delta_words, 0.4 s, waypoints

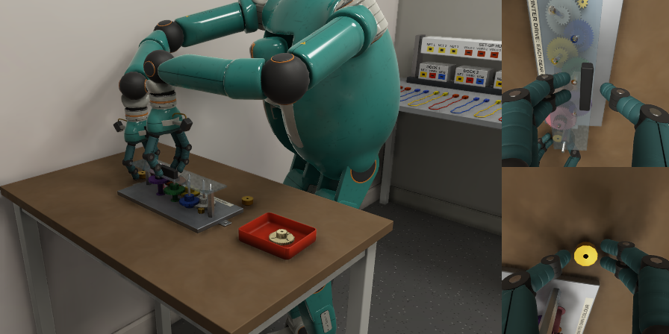R -296 485 1261, 1 100 1, 47 -1 88, 35, tips 0 -26 145, 12 26 147, -12 26 147. L -193 408 1082, 1 100 0, -67 1 -74, 35, tips 0 27 146, 12 -26 147, -12 -25 146. Base. Camera 506, 0 35 94, 100 0 0

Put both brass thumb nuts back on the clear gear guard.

R right 0 open 1t500500500i500500500m500500500 L right 5 up 28 ccw 9 open 1t500500500i500500500m500500500 B500500500
